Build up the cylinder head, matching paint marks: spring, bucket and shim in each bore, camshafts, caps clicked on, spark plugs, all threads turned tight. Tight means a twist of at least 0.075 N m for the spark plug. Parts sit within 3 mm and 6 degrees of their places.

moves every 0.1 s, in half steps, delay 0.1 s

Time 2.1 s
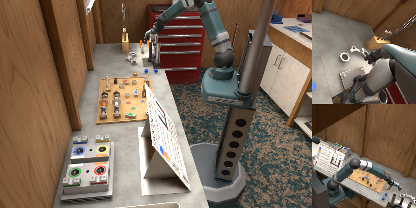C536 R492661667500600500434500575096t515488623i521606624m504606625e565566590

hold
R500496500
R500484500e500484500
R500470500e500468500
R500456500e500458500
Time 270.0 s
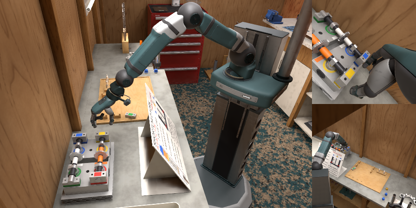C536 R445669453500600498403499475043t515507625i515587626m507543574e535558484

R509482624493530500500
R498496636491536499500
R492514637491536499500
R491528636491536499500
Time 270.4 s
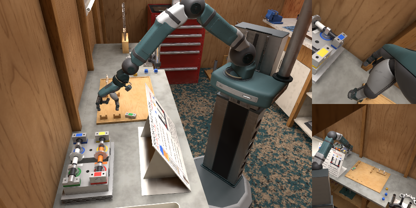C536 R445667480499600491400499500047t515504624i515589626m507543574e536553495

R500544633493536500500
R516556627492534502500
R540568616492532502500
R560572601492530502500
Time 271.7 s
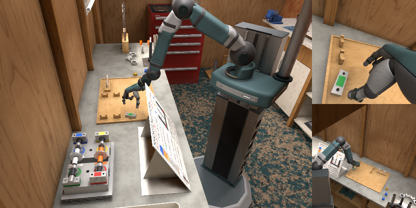C536 R467693520491598482409499542047t515504624i515589626m507543574e531560515

R500516478508484496500
R500522468512478496500
R500524464512474496500
R501526469512478496500
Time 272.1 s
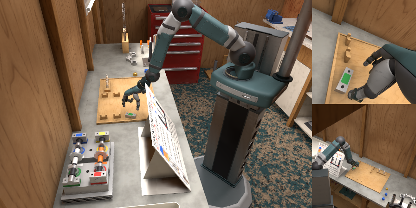C536 R467697516495599487405499530047t515504624i515589626m507543574e529563512

R502532475508484498500
R501532484504490498500
R499528490501496498500
R498516496
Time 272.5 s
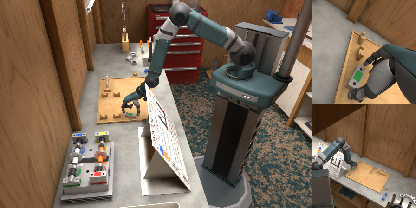C536 R468703511499600492402500520047t515504624i515589626m507543574e526568510

hold
hold
Rt500505500i500498500
hold
hold
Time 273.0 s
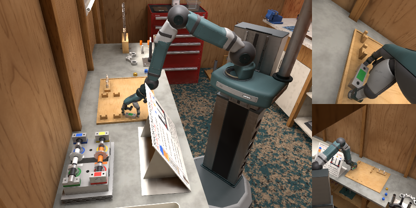C536 R468705511499600492402500520044t515506624i515588626m507543574e526569510

Rt500504500i500498500
Rt500504500
Ri500498500
Rt500504500i500498500
hold
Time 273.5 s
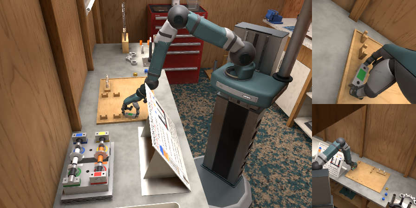C536 R468705511499600492402500520037t515512624i515585626m507543574e526569510

Rt500498500i500498500
Rt500501500i500499500
Rt501506500i501495500m500500498
Rt501508500i501494500m500500497
Rt500507499m500500497
Rt500507499i500493499m500500497
Rm500500497
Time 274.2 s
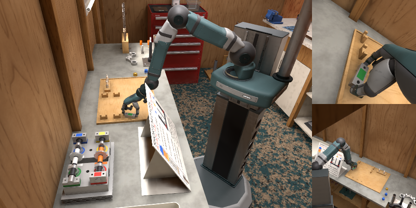C536 R468705511499600492402500520035t515513624i515584626m507543570e526569510

Ri500492499m500500497
Rm500500497
R501498503
R498486518500504500500i501493500m500500497
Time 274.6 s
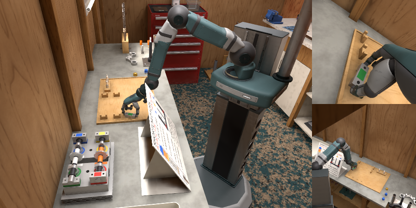C536 R468705511499600492402500520035t515513624i515584625m507543567e526569510

R494472537500508500500
R491468557500512500500
R489468567500514500500t500508500m500501498
R489454555500510500500
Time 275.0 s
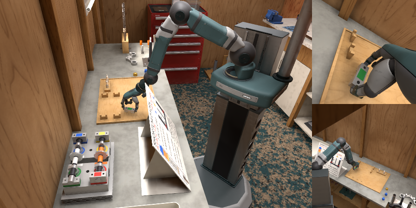C536 R466698522498600492404500528035t515513624i515584625m507544564e529565516

R488436535500506500500
R477416520500504500500
R461400512497504501500
R453384498
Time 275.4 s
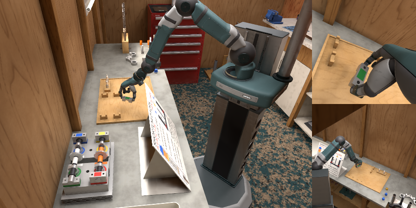C536 R460681527497600492405500532036t515513625i515584625m507544563e536554516

R456376480497500501500
R460372466496496502500
R464372457
R469372450497494501500
